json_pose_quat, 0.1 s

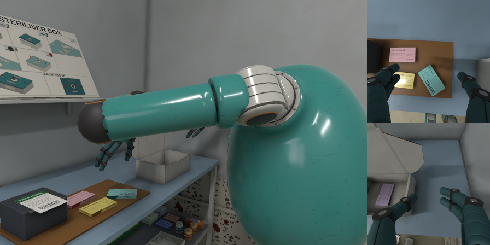R 514 -334 162, 64 11 -76, 17 -99 0, 44, tips 0 -31 145, 12 30 147, -12 30 147. L 523 166 131, 37 8 -93, 10 -99 -5, 116, tips 0 67 146, 12 -66 146, -12 -67 147. Base. Camera -129 742 398, 54 -83 -14, -84 -55 5
{"right": {"position": [0.514, -0.334, 0.162], "rotation": [0.031, -0.935, -0.080, -0.344], "gripper": 0.044, "thumb": [0.000, -0.031, 0.145], "index": [0.012, 0.030, 0.147], "middle": [-0.012, 0.030, 0.147]}, "left": {"position": [0.523, 0.166, 0.131], "rotation": [0.032, -0.980, -0.043, -0.190], "gripper": 0.116, "thumb": [0.000, 0.067, 0.146], "index": [0.012, -0.066, 0.146], "middle": [-0.012, -0.067, 0.147]}, "base": [0.000, 0.000, 0.000]}

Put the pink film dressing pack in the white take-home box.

{"right": {"position": [0.514, -0.334, 0.163], "rotation": [0.030, -0.935, -0.080, -0.344], "thumb": [0.000, -0.031, 0.146]}, "left": {"position": [0.541, 0.225, 0.121], "rotation": [0.033, -0.981, -0.056, -0.185], "gripper": 0.117, "thumb": [0.000, 0.068, 0.145], "index": [0.012, -0.065, 0.147], "middle": [-0.012, -0.066, 0.147]}}
